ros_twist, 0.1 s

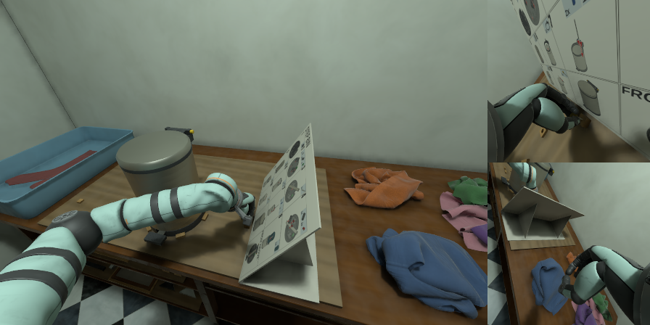R 379 -332 1114, 0 0 -100, 86 50 0, 0, tips 15 32 91, 16 47 91, 6 36 63. L 559 138 861, 0 0 -100, -96 27 0, 4, tips 13 -30 104, 20 -44 105, 5 -48 105. Base. Camera 182 23 1334, 79 24 -56, 26 -96 -5

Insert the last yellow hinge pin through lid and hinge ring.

right_twist: {linear: {x: 0.000, y: 0.000, z: 0.000}, angular: {x: 0.00, y: 0.00, z: 0.00}}
right_gripper: {position: 0.000}
right_thumb: {thumb_x: 0.000, thumb_y: 0.000, thumb_z: 0.000}
right_index: {index_x: 0.000, index_y: 0.000, index_z: 0.000}
right_middle: {middle_x: 0.000, middle_y: 0.000, middle_z: 0.000}
left_twist: {linear: {x: -0.003, y: 0.001, z: 0.056}, angular: {x: 0.00, y: 0.00, z: 0.00}}
left_gripper: {position: 0.000}
left_thumb: {thumb_x: 0.000, thumb_y: 0.000, thumb_z: 0.000}
left_index: {index_x: 0.000, index_y: 0.000, index_z: 0.000}
left_middle: {middle_x: 0.000, middle_y: 0.000, middle_z: 0.000}
cmd_vel: {linear: {x: 0.000, y: 0.000}, angular: {z: 0.00}}
